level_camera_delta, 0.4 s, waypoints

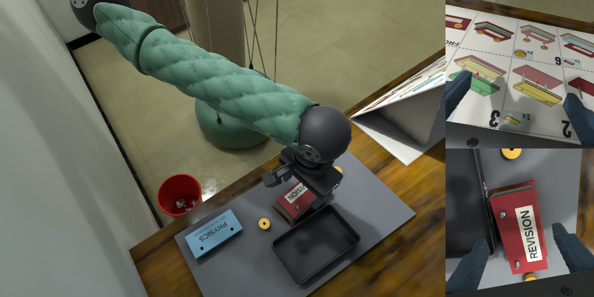R 115 565 245, 1 100 0, -62 0 78, 75. L 528 409 555, 0 100 0, 86 0 50, 110. Base. Camera 654, -9 84 54, 99 10 0

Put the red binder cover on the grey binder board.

R512529509500501500500 L500500500 B500500500
